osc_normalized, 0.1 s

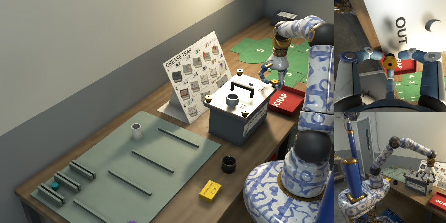R 362 -415 179, -1 0 -100, 72 -69 -1, 38, tips 0 -27 132, 23 14 133, -23 13 133. Base. Camera -135 978 1057, 50 -64 -59, -79 -61 -1

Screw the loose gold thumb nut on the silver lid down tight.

[0.000, 0.000, 0.000, 0.005, 0.000, 0.315, 0.46, 0.000, 0.000, 0.000, 0.000, 0.000, 0.000, 0.000, 0.000, 0.000, 0.000, 0.000, 0.000]
